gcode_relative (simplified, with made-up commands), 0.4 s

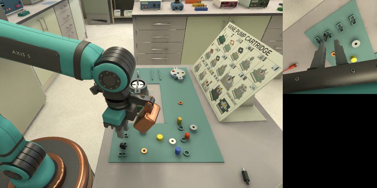R 544 -70 77, -1 2 -100, 32 95 1, 20. Camera 609 -406 496, -1 78 -63, 100 0 -1

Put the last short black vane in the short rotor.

G91 G1 X-0.9 Y-3.3 Z-10.8 A-0.2 B-0.2 C-0.2 S20.1
